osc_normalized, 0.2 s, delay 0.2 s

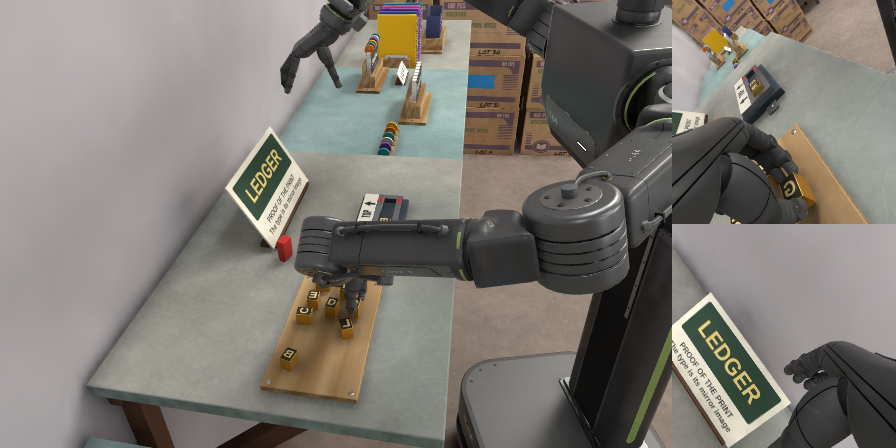R 554 -209 245, 0 0 -100, 100 0 0, 81, tips 13 -10 103, 18 89 104, 3 90 105, -11 90 102, -24 88 86. L 522 192 40, 0 0 -100, 30 95 0, 19, tips 12 -23 104, 20 -54 105, 5 -55 105, -9 -36 47, -18 -35 43. Base. Camera 572 843 639, -4 -82 -57, -100 8 -5

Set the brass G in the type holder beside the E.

[0.000, 0.000, 0.000, 0.000, 0.000, 0.000, -1.00, 0.000, 0.000, 0.000, 0.000, 0.000, 0.000, 0.000, 0.000, 0.000, 0.000, 0.000, 0.000, 0.000, 0.000, 0.000, -0.059, -0.170, 0.074, 0.015, 0.002, 0.295, 0.88, 0.000, 0.000, 0.000, 0.000, 0.000, 0.000, 0.000, 0.000, 0.000, 0.000, 0.000, 0.000, 0.000, 0.000, 0.000, 0.000, 0.000, 0.000]
